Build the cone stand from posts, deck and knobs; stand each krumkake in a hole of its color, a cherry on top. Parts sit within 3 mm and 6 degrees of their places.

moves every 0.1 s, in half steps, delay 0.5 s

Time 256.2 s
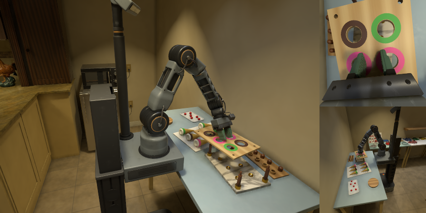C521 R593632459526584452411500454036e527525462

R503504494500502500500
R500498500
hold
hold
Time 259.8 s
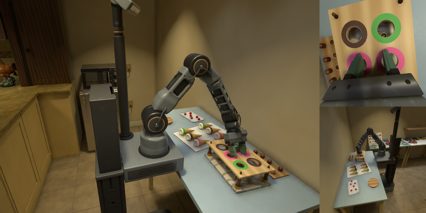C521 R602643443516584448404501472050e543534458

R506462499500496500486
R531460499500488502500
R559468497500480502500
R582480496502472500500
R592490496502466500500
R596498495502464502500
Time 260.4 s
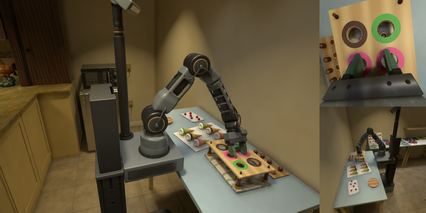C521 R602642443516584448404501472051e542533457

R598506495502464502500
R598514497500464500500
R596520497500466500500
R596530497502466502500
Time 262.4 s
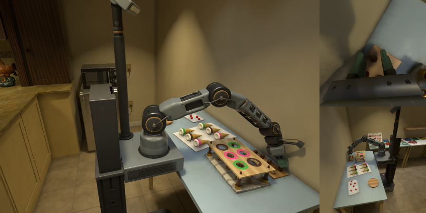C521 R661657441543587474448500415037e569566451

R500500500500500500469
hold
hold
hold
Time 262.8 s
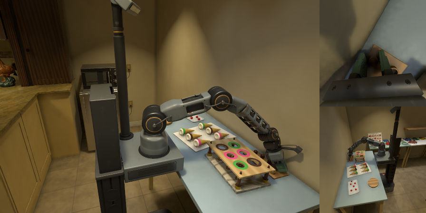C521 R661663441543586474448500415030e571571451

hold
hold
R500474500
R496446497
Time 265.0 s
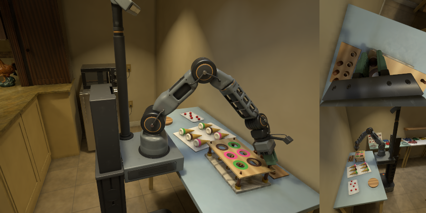C521 R630637420538586467434500425021e548537442

R502510500
R500510500
R498510500
R500510500
R500510500
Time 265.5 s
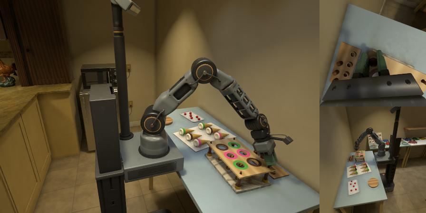C521 R630637420538586467434500425021e548537442

R500510500
R500508500
R500506500
R500502500
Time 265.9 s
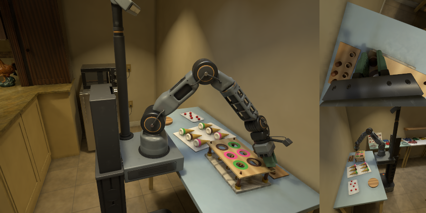C521 R630640420538586467434500425021e549538442

hold
hold
R500502500500500500511
hold
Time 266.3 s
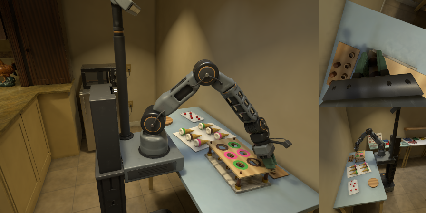C521 R630641420538586467434500425021e550539442

hold
hold
hold
hold
hold
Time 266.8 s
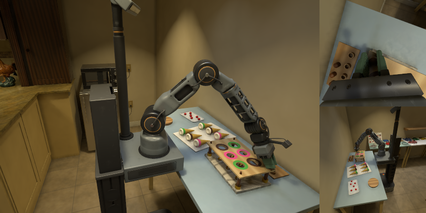C521 R630641420538586467434500425021e550539442

hold
R500474502
R503450509
R513448532500498500500
R528460557500494500500
R540482579500492500500
R544502594500492500500
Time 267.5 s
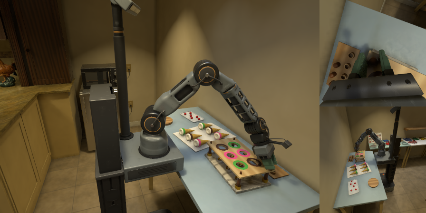C521 R630642420538586467434500425032e550539442

R546520598500490500500
R544532596500490500500
R543542590500490500500
R541548585500490500500
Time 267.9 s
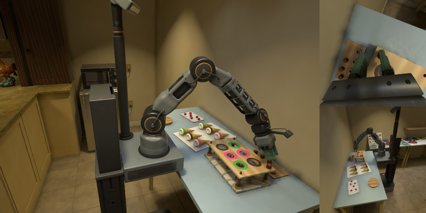C521 R633632427539586468436500423032e547536445

R537558576502492500500
R529562563502494500500
R518556541500494498500
R509544520
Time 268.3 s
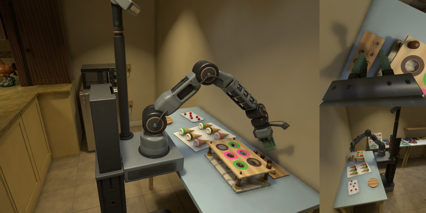C521 R643635448541586470442500419032e554543454

R503524507
hold
hold
R500500498
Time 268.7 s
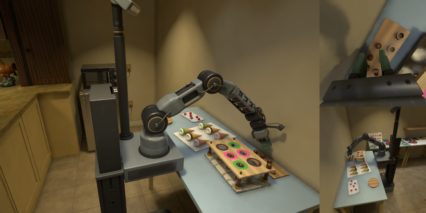C521 R651647465542587473446500416032e562555462

R500504498
R500524498
R500542498502500502500
R500544498
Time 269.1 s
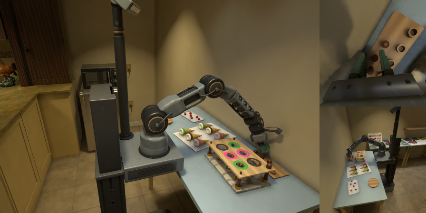C521 R652653468543586474448500415032e564560464

R500534498
R500518500
R500506500
hold
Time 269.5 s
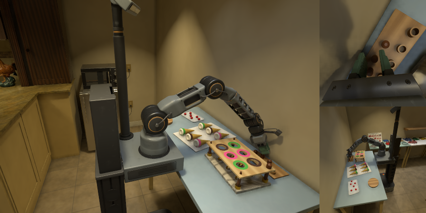C521 R652657468543586474448500415032e565561464

R498500500500500500468
hold
hold
hold
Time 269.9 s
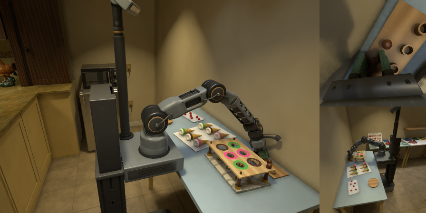C521 R652663467542587474448500415032e567566464

hold
hold
hold
hold
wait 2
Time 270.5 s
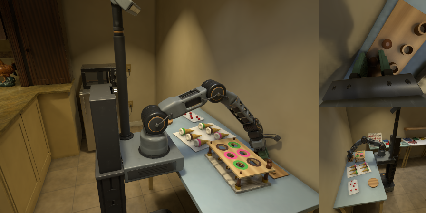C521 R652663467542587474448500415025e567566464

R500476500
R498450500
R491426503500498500500
R483410505
R470406510500496500500
R455414515500494500500
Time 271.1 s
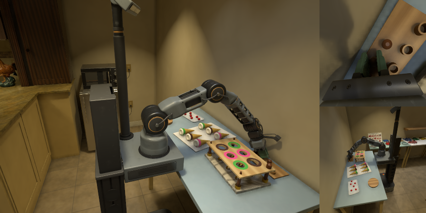C521 R652663467542587474448500415020e567566464

R436430522500492502500
R421448528498490502500
R412470531498488500500
R408490532500488500500
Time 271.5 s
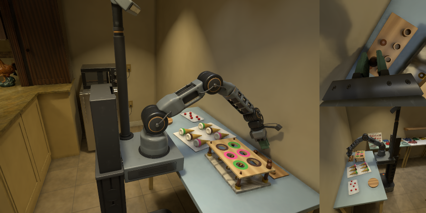C521 R649645468543587475449501414020e561555463

R412510531500488502500
R423524529500490502500
R444530520502494502500
R466528511502496500500
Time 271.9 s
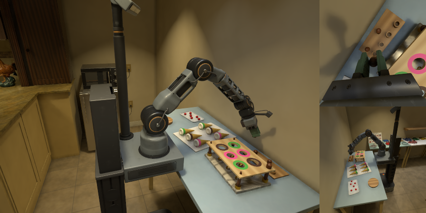C521 R634631473545586477455500410020e548539463

R485518506500498500500
hold
hold
hold
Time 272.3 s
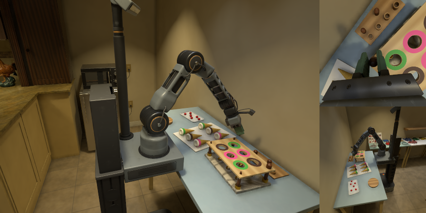C521 R616633480546587481463500407020e537531464

R500502498
R500504498
R500506498502500500500
R500508498
R500510500
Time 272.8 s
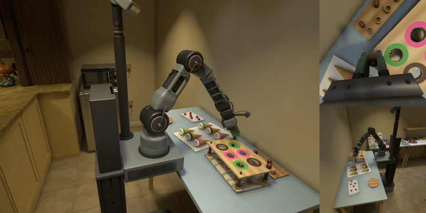C521 R613636481546587482464500407020e537531466

R500510500
R500510500
R500510500
R500510500
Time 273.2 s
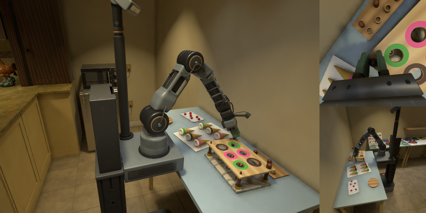C521 R613637480546587483464501407020e537531465

R500510500
R500508500
hold
hold
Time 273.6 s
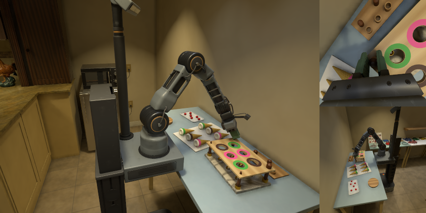C521 R613640480546587483464501407020e538532466

R500500500
hold
hold
hold
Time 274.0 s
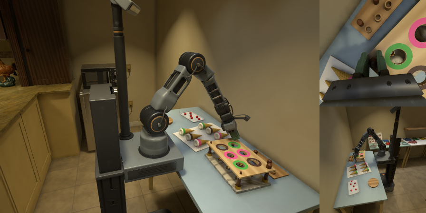C521 R613641480546587482464501407020e540533466

R500500500500500500511
hold
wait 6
R502482500
R504464499500498502500
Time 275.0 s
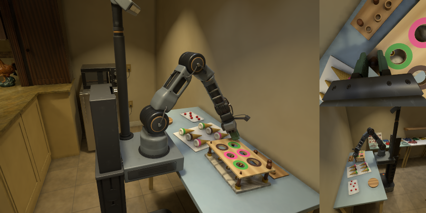C521 R613641480546587482464500407029e539533466

R516466498503492509500
R531478497504486515506
R541492496505482519500
R547502497505478521500
R549510499505476521500
